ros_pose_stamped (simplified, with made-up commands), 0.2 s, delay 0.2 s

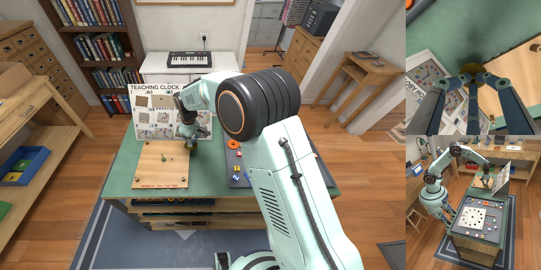R 509 268 98, 1 -1 -100, -50 87 -1, 10, tips 0 -13 147, 11 6 147, -11 6 147. Base. Head 0 50. Camera 47 210 702, 64 0 -77, 0 -100 0
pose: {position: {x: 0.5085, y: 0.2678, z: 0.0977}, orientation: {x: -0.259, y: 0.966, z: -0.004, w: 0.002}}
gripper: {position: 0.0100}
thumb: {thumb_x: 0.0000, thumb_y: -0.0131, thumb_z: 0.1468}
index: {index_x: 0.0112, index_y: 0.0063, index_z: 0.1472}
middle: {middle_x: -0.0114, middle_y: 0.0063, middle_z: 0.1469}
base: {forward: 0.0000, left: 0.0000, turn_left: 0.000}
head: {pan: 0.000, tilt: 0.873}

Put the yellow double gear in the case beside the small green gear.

pose: {position: {x: 0.4603, y: 0.3536, z: 0.0890}, orientation: {x: -0.273, y: 0.962, z: -0.002, w: 0.000}}
gripper: {position: 0.0000}
thumb: {thumb_x: 0.0000, thumb_y: -0.0079, thumb_z: 0.1447}
index: {index_x: 0.0059, index_y: 0.0021, index_z: 0.1442}
middle: {middle_x: -0.0072, middle_y: 0.0035, middle_z: 0.1446}
head: {pan: 0.002, tilt: 0.873}
